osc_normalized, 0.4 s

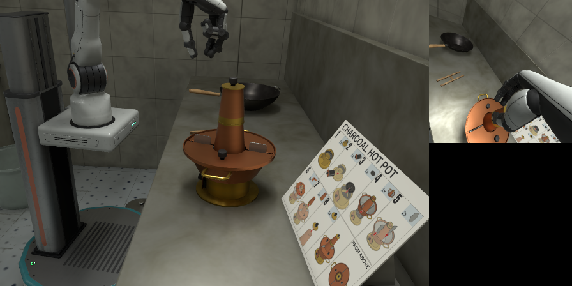R 534 -219 422, 0 3 -100, 78 62 2, 28, tips 21 42 177, 34 91 178, 9 91 178, -14 57 94, -30 56 85. Base. Camera 722 -1215 593, -13 90 -41, 99 16 4

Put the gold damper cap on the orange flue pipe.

done
